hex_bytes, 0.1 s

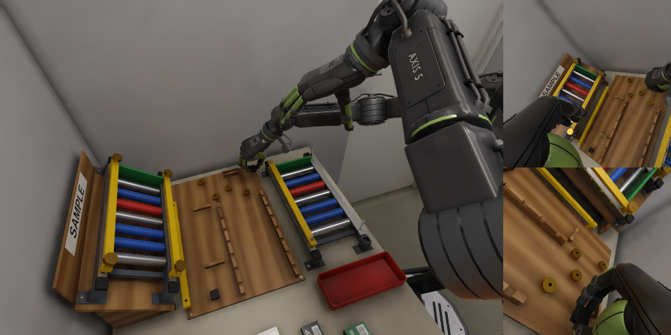R -41 698 721, -4 99 14, -97 -1 -26, 18, tips 15 29 124, 24 63 125, 7 63 125, -10 40 61, -21 40 55. L 107 322 451, 0 100 0, 95 0 -31, 96, tips 15 12 123, 21 -106 124, 4 -106 125, -13 -107 122, -28 -104 102. Base. Camera 782, -5 70 72, 100 6 0

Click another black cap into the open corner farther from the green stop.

8D1760762800800800F668008008008008008008008008008008008008008008008028037FC800800800000800800800800800800800800800800800800800800800800800800
